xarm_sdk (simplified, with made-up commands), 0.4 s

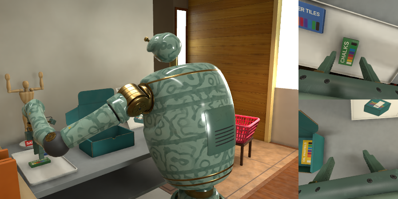R 490 -113 880, 41 10 -91, 24 -97 0, 75. L 517 499 773, 1 -1 -100, -100 -3 -1, 62. Base. Camera -623 766 1209, 77 -62 -18, -63 -78 -2
right.set_servo_cartesian([489.7, -113.4, 880.1, -180.0, -25.1, 13.9])
right.set_gripper_position(579)
left.set_servo_cartesian([517.2, 498.8, 772.8, -179.6, -0.7, -88.1])
left.set_gripper_position(478)
base.move(0.0, 0.0, 0.0)

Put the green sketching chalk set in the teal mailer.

right.set_servo_cartesian([489.5, -113.5, 880.1, -180.0, -25.1, 13.9])
left.set_servo_cartesian([517.8, 499.1, 754.6, -179.5, -0.6, -88.0])
base.move(0.1, 0.2, 0.0)
